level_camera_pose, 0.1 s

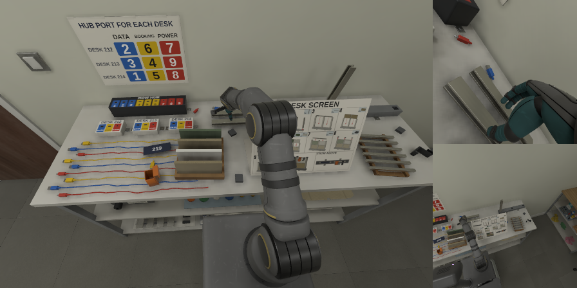R 67 626 637, 18 98 1, -6 0 100, 44, tips 12 11 105, 18 67 105, 3 67 105. Base. Camera 694, 0 81 59, 100 0 0
R517657409518598501494500600044t500500500i500500500m500500500 B500500500

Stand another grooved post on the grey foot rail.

R518662409518598501495500600043
